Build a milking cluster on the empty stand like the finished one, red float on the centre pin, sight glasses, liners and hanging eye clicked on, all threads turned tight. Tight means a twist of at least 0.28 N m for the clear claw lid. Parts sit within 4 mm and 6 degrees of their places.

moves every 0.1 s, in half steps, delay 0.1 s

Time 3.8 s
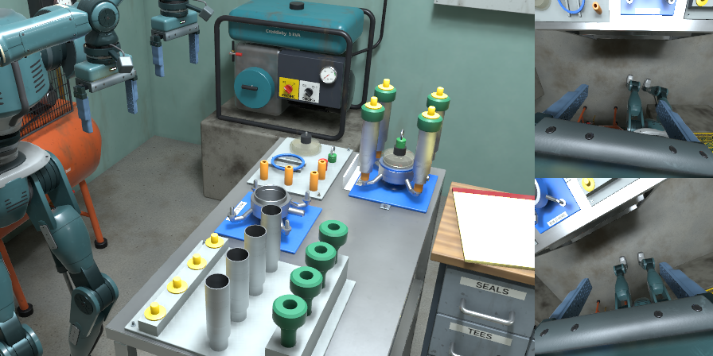C530 R424625527500600500442500418110e366582480 L449620590500600501443501418110e424564661

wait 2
L503500503500498500500
L505498509498496501500
L508496514496494499500
L512494521494492500500e490510522
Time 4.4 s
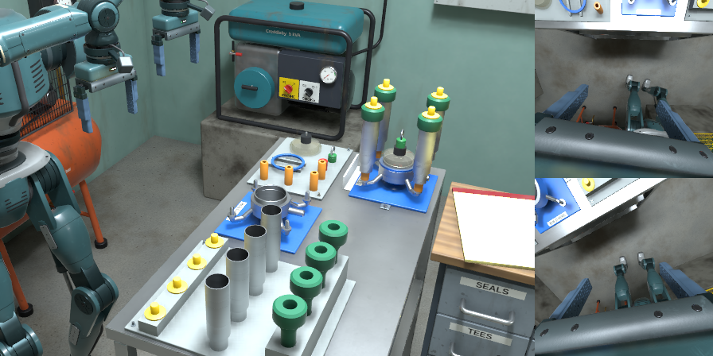C530 R424625527500600500442500418110e366582480 L449619592500600500445500417110e424565662

L515496525494490500500e486510525
L519496530492488500500e486516529
L520496534490486501500e487524535
L521498538488484503500e486530537
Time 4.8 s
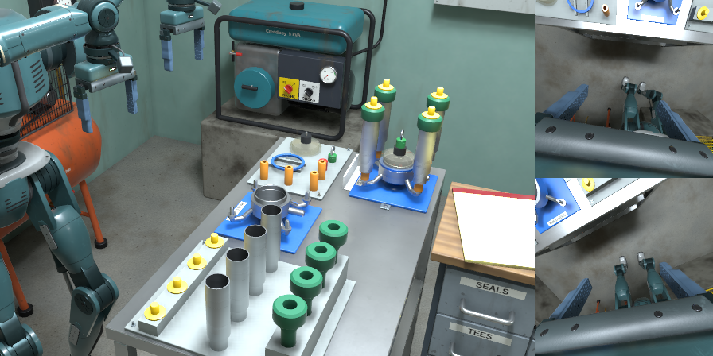C530 R424625527500600500442500418110e366582480 L453618597500600494451495413110e422568667

L520500540487482504500e486536539
L520504540487484504500e485538540
L519508538485484504500e486544539
L519514536483486507500e490554538
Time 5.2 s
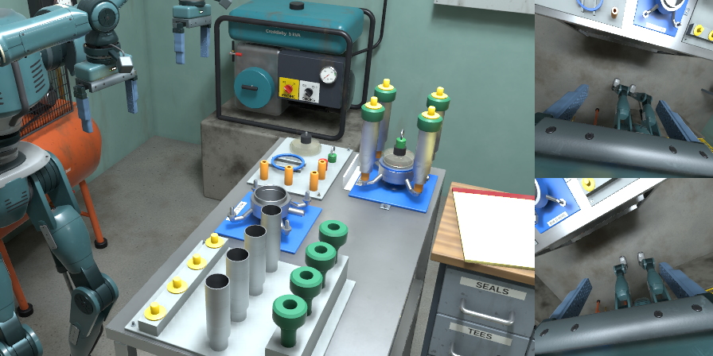C530 R424625527500600500442500418110e366582480 L457619605498599484462485409110e419575676

L517520530482486509500e495560535
L515526523482488509500e500564529
L513530515481492512500
L510532505481496512500e509570516
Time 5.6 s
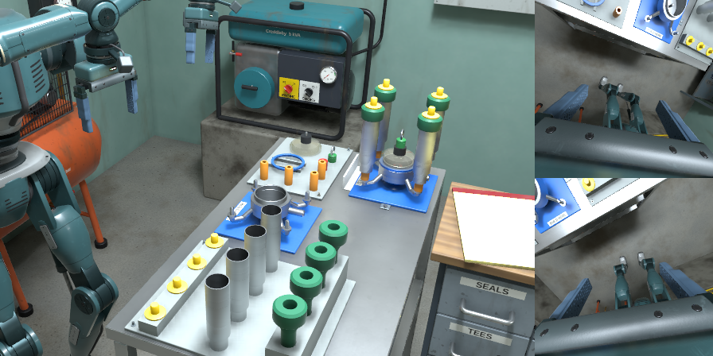C530 R424625527500600500442500418110e366582480 L460623611494595470472470409110e418588683

L508534493482498511500e516566506
L507536479484502511500e526570497
L506534469485506513500e534568488
L504532457487510512500
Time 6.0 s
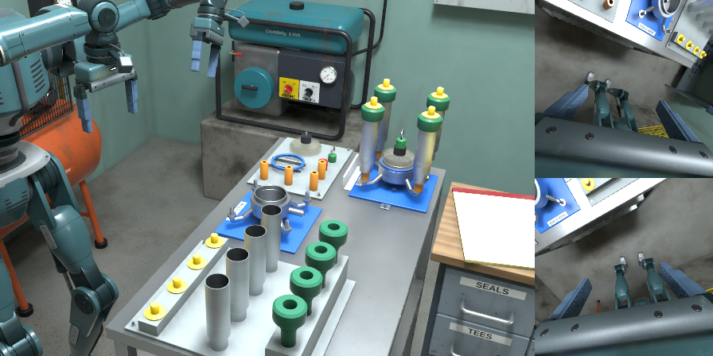C530 R424625527500600500442500418110e366582480 L462630608486590458475456414110e421602685

L503530451490512509500e544556471
L503526445492512509500e546548464
L501520439495514506500e546530458
L500516435501516504500e549518453
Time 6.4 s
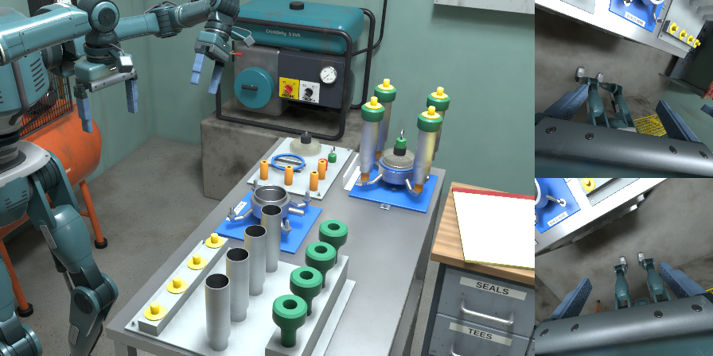C530 R424625527500600500442500418110e366582480 L463636598476585453472448419110e430614679

L499510438504516501500e549506446
L500506442508516498500e546498445
L500504444511514495500e541492447
L501500448512514492500e538482445
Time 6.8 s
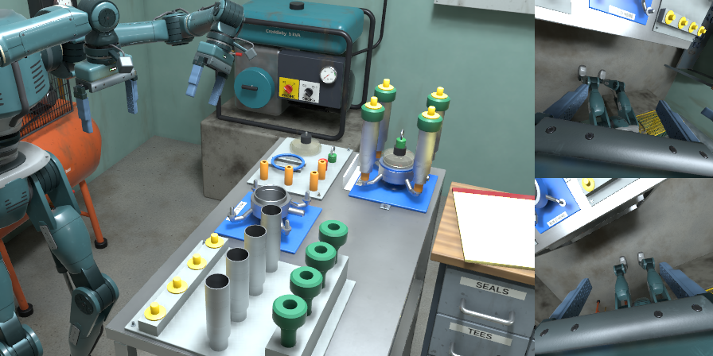C530 R424625527500600500442500419110e366583480 L463638585470587460462451421110e440617668

L503496451514514490500e534472446
Re498498499 L504492455515512487500e531464447
L505490461517510487500e523460452
L508488469518508484500e520456453
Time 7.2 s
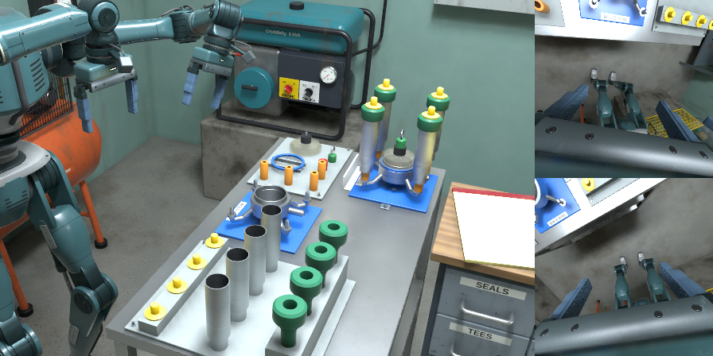C530 R424625527500600500442500418110e366582480 L463637576473592471453461421110e447611656

L509484474518508484500e516454454
L510482478518506482500e510454462
L511480482516504483500e505454467
L511480488514502483500e502458472
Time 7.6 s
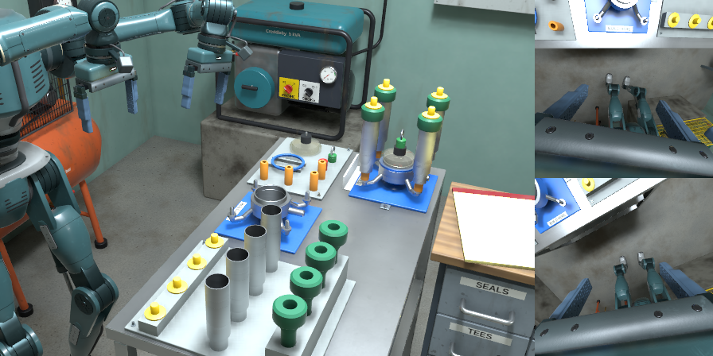C530 R424625527500600500442500418110e366582480 L465633570484598486444480419110e450602647

L510482493515500485500e500462477
L511482495513500486500e498464480
L511484495511500488500e497468482
L510486497508500491500e496474487
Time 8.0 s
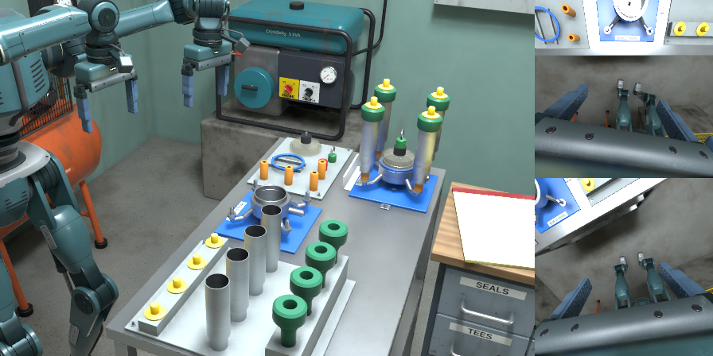C530 R424625527500600500442500418110e366582480 L468630569495600496443493418110e450594641

L508490498506500492500e497482490
L504492499505500494500e498486492
L502496499
hold
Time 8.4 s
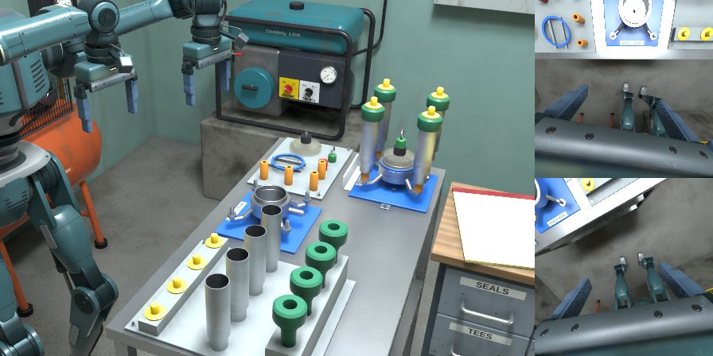C530 R424625527500600500442500418110e366582480 L469628568499600500443500418110e450589639

L501500502499500498500
hold
L500500500500500500500
B501500501
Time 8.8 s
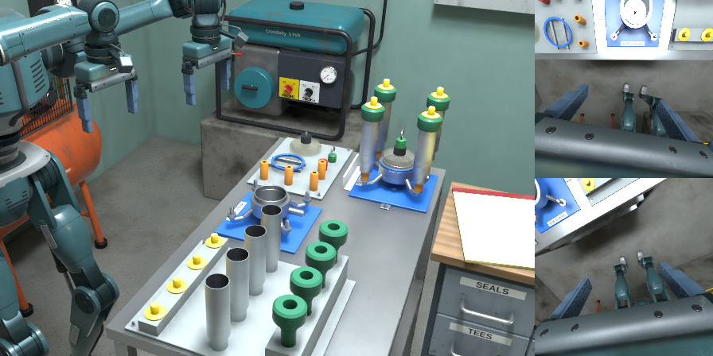C530 R424625527500600500442500418110e366582480 L469628569500600500443500418110e450589639

B507503507
B518507519
B532512532
B543517544
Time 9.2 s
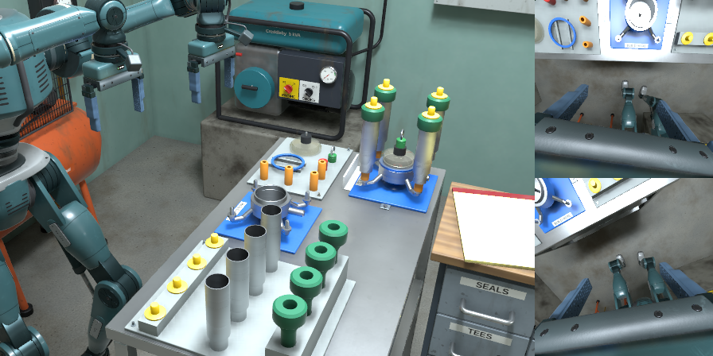C530 R430625529501600500445500417110e371582480 L474627572500600500445500416110e452589641

B552521553
B557524560
B560525563
B561525564
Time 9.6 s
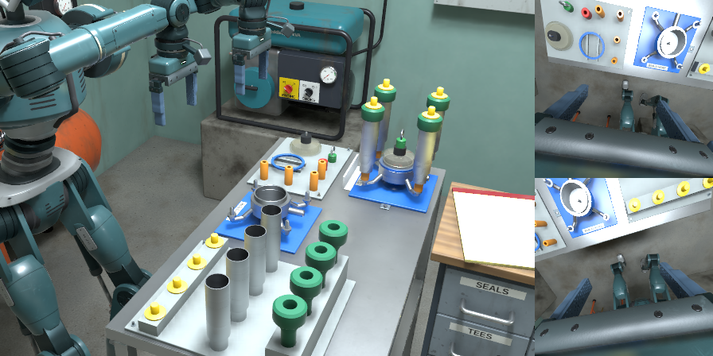C530 R460625539501600500459500409110e407582482 L497628589500600500459500409110e463589653

B559524561
B553522555
B545519547
B535514538
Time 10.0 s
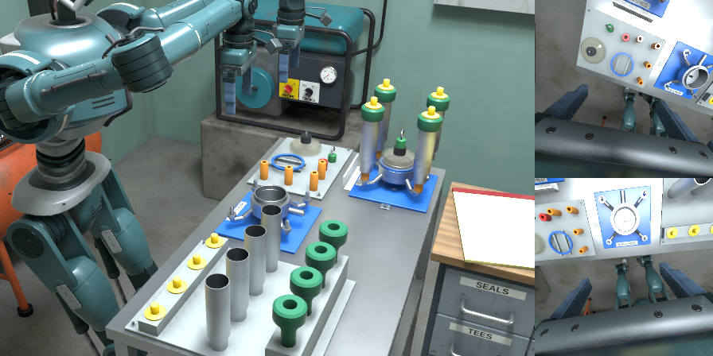C530 R491626557500600500475500403110e449582491 L519628612500600500475500403110e474589669

B524509526
B511504512
hold
hold
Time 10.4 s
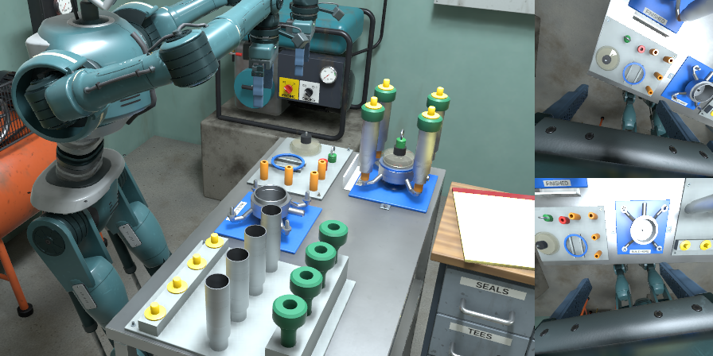C530 R502626565500600500481500402110e468582498 L526628622500600500482500402110e478589678

hold
hold
hold
hold
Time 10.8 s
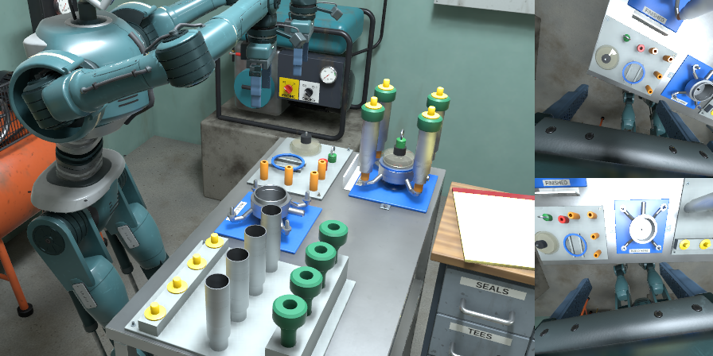C530 R501625564501600500481500402110e467582498 L525628621500600500481500402110e478589677

hold
R494498487500500500460 L500500500500500500460
R489496468500500500460 L500500500500500500460
R478494440500500500460 L500500500500500500460
R470498417500500500467 L499498498500500500460
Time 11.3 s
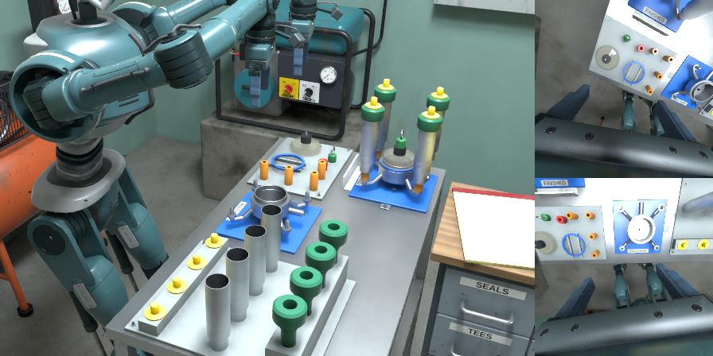C530 R500625562501600500481500402095e467582495 L525628621500600500481500402101e478589677

R463500402 L501494498500498500460
R460502399 L505494494500494500460
R460504397e440512409 L514514490500484500468
R462504399500502500500e436514415 L520542484500476500500
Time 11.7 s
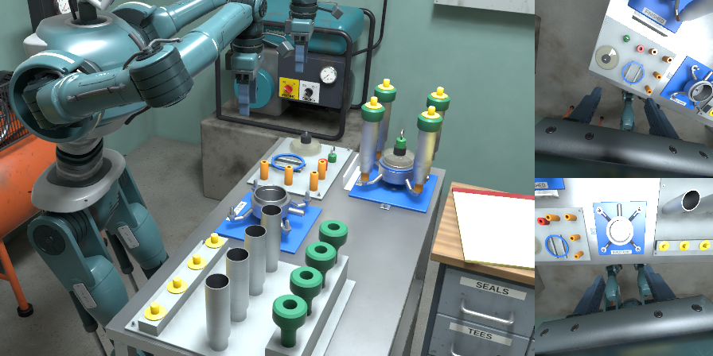C530 R493625543501600500481500402062e458584477 L525627621500600500483500401065e479589677

R462504399e431518420 L525568480500470500500
R462506397e426524426 L529584477500466500500
R462506397e422526433 L529594477500464500500
R462504399e420528440 L528596475500466500500
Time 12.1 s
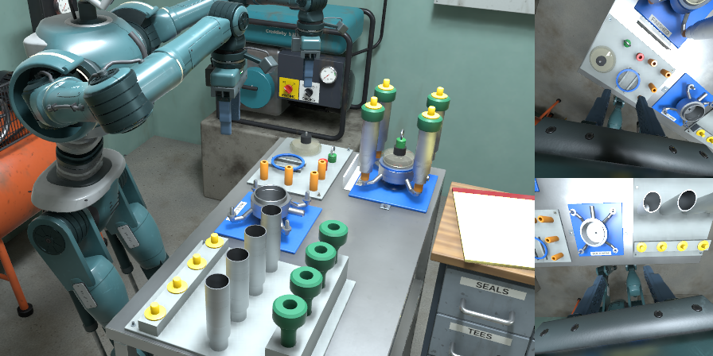C530 R484626521501600501480501402062e444588460 L530639617500600500504500400042e482592674

R463504400e418528447 L529596477501466498500
R462506399 L527598478499468498500
R462508397 L527598478499468498500
R462508399 L527598480500468500500
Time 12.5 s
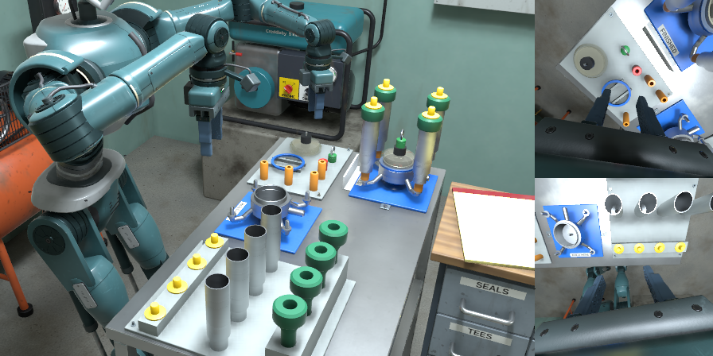C530 R476627500501600500480501402062e426594448 L536659612500600500528500404042e487599668

R463508402498502501500 L525594478500470500500e522538462
R465510408 L524590481499472498500e517534466
R474510431 L517568487499480498500
R483508457 L510544493500488500500
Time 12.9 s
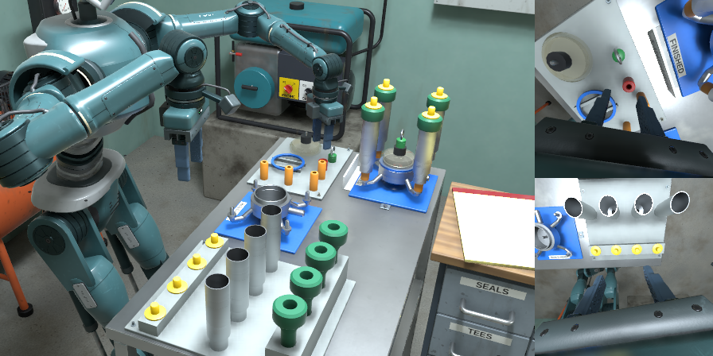C530 R468629480501600500479501402062e409602442 L542679607500600500548500412042e492608661

R493504481500500500500 L505520496500494500500
hold
hold
hold
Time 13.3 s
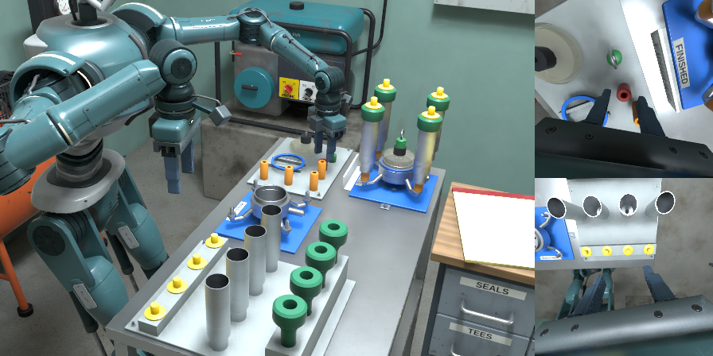C530 R466630474501600501479501402062e404604442 L543685606500600500554500416042e493611658

L501512502499500498500
L500524500
L500532500
L500528500
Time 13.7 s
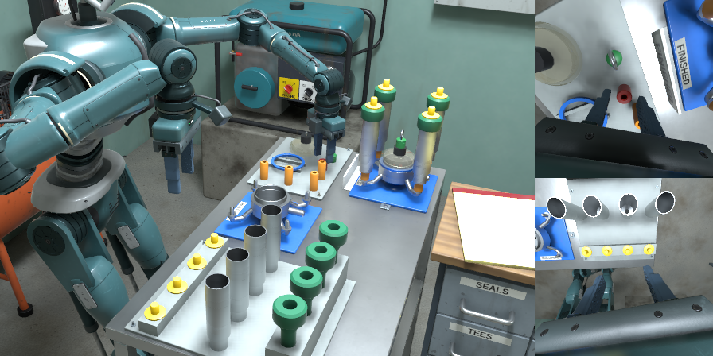C530 R466630474501600500479501402062e404604442 L543688606500600500554500416042e493612658

L500518500
hold
hold
hold
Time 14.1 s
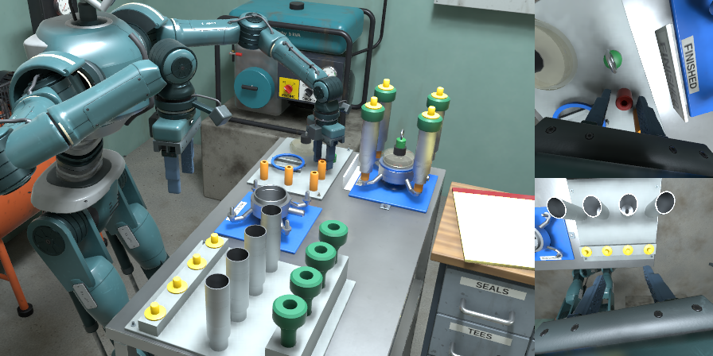C530 R466630474501600500479501402062e404604442 L543691606500600500554500416042e493614658

L500500500500500500460
L500500500500500500460
L500500500500500500463
hold
hold
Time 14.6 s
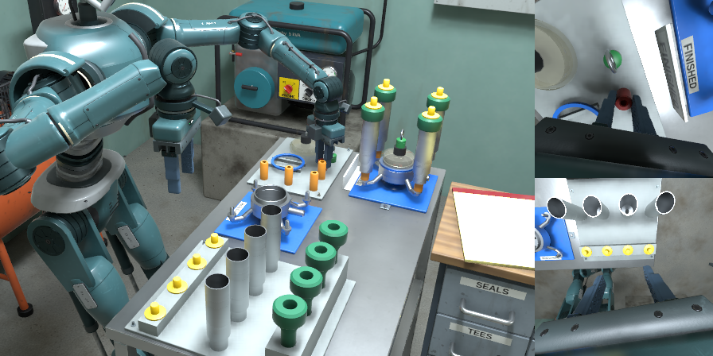C530 R466630474501600500479501402062e404604442 L543691606500600500554500416025e493614658

hold
L500490500
L500474500
L498448494
L492422486e499458502
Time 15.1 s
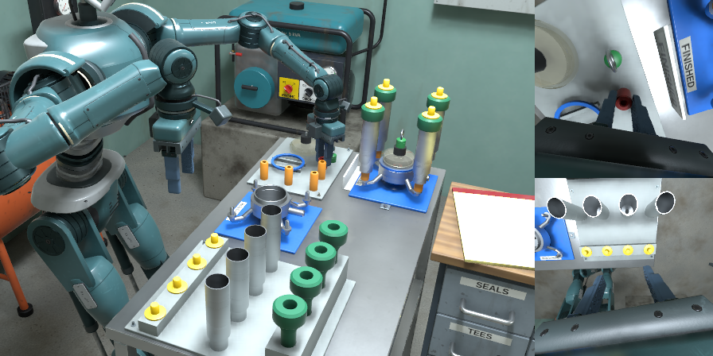C530 R466630474501600500479501402062e404604442 L543689606501600500554500416024e493613658

L483408470500502500500
L468414447500504500500
L456432427501506502500
L450450414501508502500
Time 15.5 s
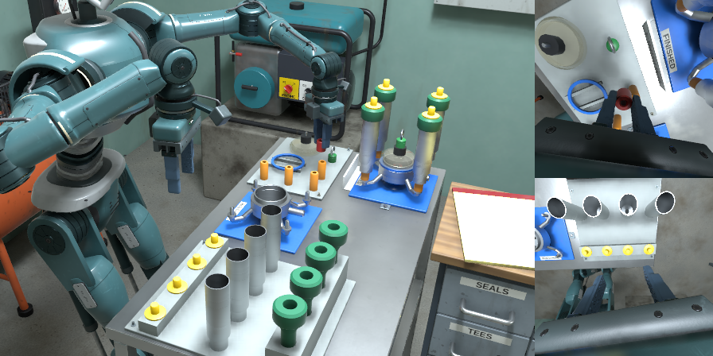C530 R466630474501600500479501402062e404604442 L539672600501600500552499415024e493605658

L448468407500508500500e511476451
L444480402500506500500e512478440
L442490402498506501500
L444498402498508501500
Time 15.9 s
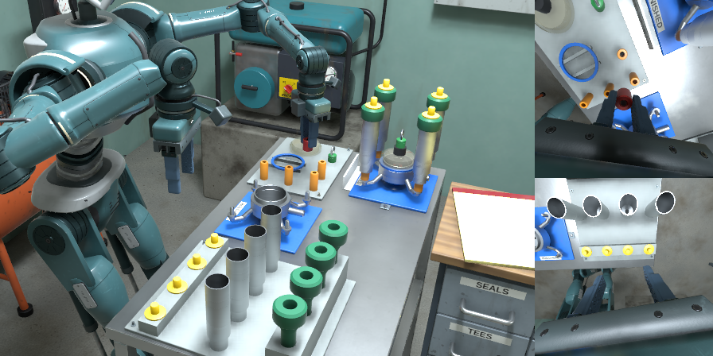C530 R466630474501600500479501402062e404604442 L528664582501600501548500412024e495599648

L442506402500508500500
L442508402500508500500
L445512404500508500500e501504418
L445518405498506501500e497504418
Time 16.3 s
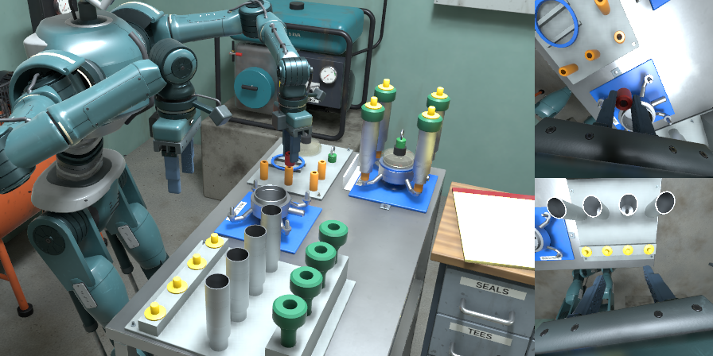C530 R466630474501600500479501402062e404604442 L516665561501600501543500410024e497600633

L454520422498506501500
L468518447
L483512470
R500500500
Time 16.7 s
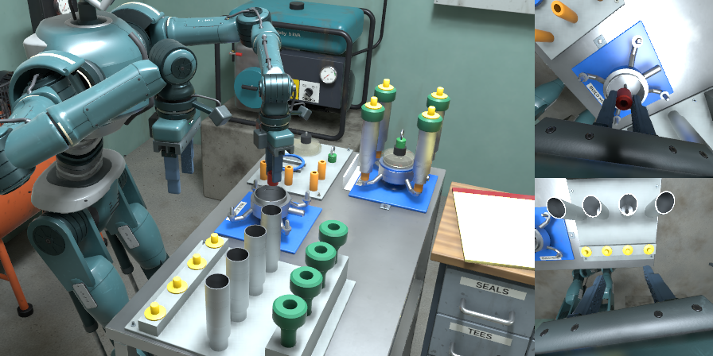C530 R466630474501600500479501402062e404604442 L507669545500600500539500408024e496602618

hold
L500500500
hold
hold
L501510502
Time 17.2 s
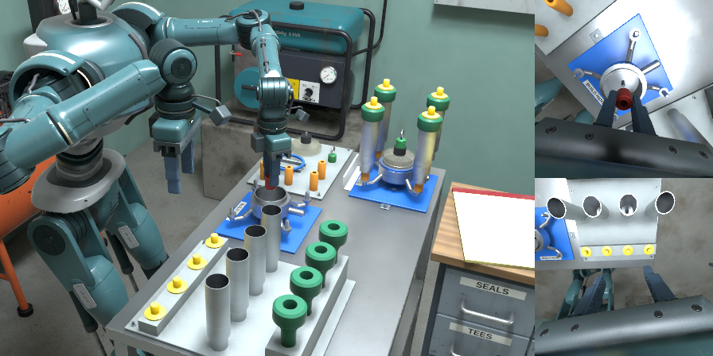C530 R466630474501600500479501402062e404604442 L506669544500600500539500408024e496602617

L501520504
L501530504
L501536502
L500538500
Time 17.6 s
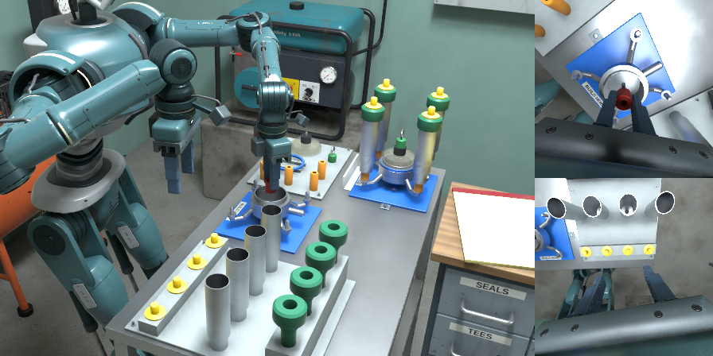C530 R466630474501600500479501402062e404604442 L506673544500600500539500408024e496604617

L500536500
L500532500
L501530502
L500526500e500508492
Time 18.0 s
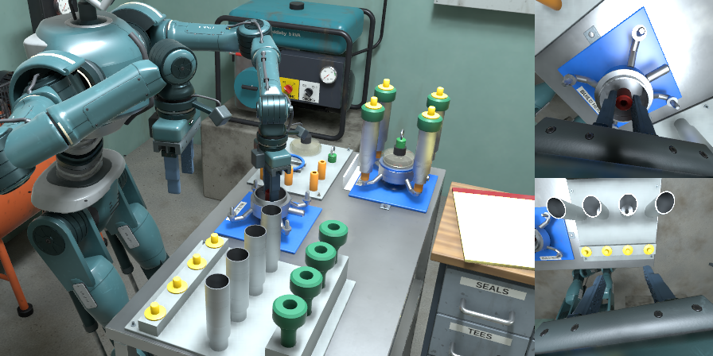C530 R466630474501600500479501402062e404604442 L506680544500600500539500408024e496608617

L500522500
L500514500
hold
hold
